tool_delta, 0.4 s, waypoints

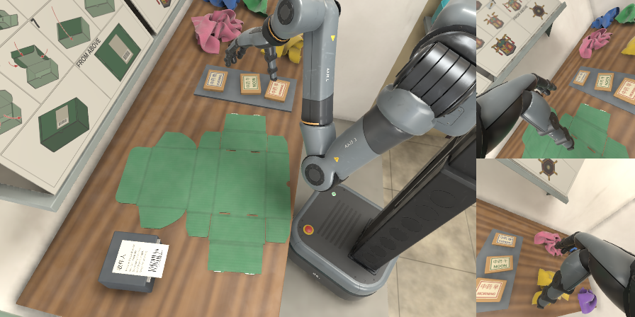R 175 486 953, 0 100 0, -78 0 63, 96, tips 17 -13 122, 29 106 123, 6 107 125, -18 107 121. L 53 524 648, 0 100 0, 78 0 -63, 96, tips 17 13 122, 29 -106 123, 6 -107 125, -18 -107 121. Base. Camera 808, 2 83 56, 100 -2 0

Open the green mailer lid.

R501500500500500500500 L499500500500500500500 B500500632
